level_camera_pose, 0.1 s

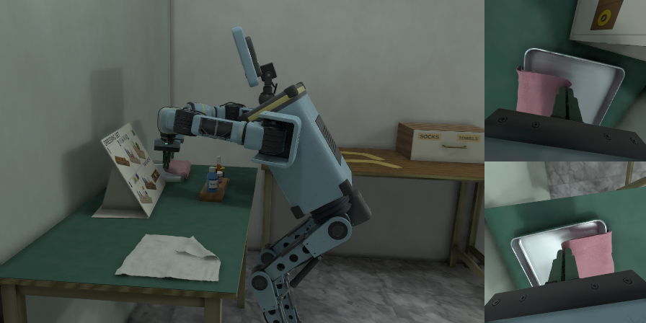R -341 472 2161, -7 100 0, 100 7 4, 3. L -330 474 1944, -6 100 -1, -100 -6 -4, 2. Base. Camera 1316, 1 22 98, 100 -3 0
R415618790493600500600507504003 L417618736494600499400494496002 B500500500

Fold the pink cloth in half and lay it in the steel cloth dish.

R408623790489599500599511504006 L411624736489599499401489496002
